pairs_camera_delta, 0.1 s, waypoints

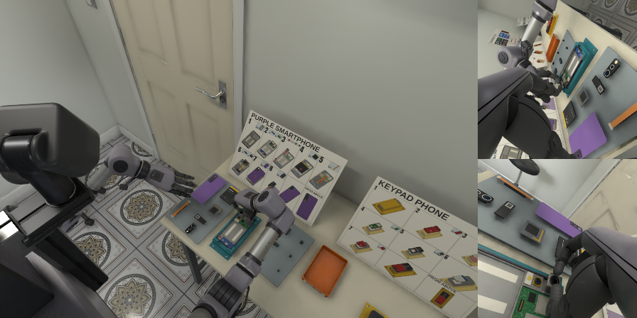R 13 205 1111, -4 62 78, -64 -62 45, 4, tips 15 32 108, 22 59 109, 5 44 64, -12 41 57, -27 39 52. L -228 100 1062, 37 20 91, -83 -38 42, 96, tips 15 12 123, 26 -105 124, 5 -106 125, -16 -106 122, -40 -102 103. Base. Camera 1021, 1 -64 -76

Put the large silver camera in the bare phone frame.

R: position x=+0 y=+4 z=+5 grip=-4 thumb thumb_x=+1 thumb_y=+4 thumb_z=-2 index index_x=+0 index_y=-4 index_z=-2 middle middle_x=+0 middle_y=+0 middle_z=+1 ring ring_x=+0 ring_y=+0 ring_z=+0 little little_x=+0 little_y=-1 little_z=+1 | L: position x=+0 y=+0 z=-1 rotation rx=+0.0 ry=+0.5 rz=-0.2 thumb thumb_x=+0 thumb_y=+0 thumb_z=+0 index index_x=+0 index_y=+0 index_z=+0 middle middle_x=+0 middle_y=+0 middle_z=+0 | base forward=+0 left=+0 turn_left=+0.0
